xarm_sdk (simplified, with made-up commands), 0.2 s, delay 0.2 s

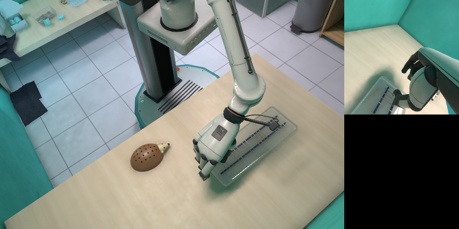R 605 -432 58, 1 -16 -99, -5 -99 16, 38, tips 21 26 167, 21 108 169, 9 62 106, -14 57 93, -30 55 85. Base. Camera 821 -728 954, -44 34 -83, 73 68 -11
arm.set_servo_cartesian([604.9, -431.5, 57.9, 171.0, -1.1, -2.5])
arm.set_gripper_position(239)
arm.move_thumb(21.2, 25.5, 166.9)
arm.move_index(21.4, 108.2, 168.6)
arm.move_middle(8.5, 62.1, 105.9)
arm.move_ring(-13.7, 57.2, 93.5)
arm.move_little(-30.4, 55.0, 84.7)
base.move(0.0, 0.0, 0.0)

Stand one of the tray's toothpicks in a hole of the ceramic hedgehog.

arm.set_servo_cartesian([605.1, -433.9, 48.1, 170.9, -1.2, -2.5])
arm.set_gripper_position(240)
arm.move_thumb(21.8, 24.6, 167.4)
arm.move_index(21.0, 108.0, 168.7)
arm.move_middle(8.5, 62.1, 105.8)
arm.move_ring(-13.8, 57.4, 93.5)
arm.move_little(-30.1, 55.0, 84.6)
base.move(0.1, 0.2, 0.0)
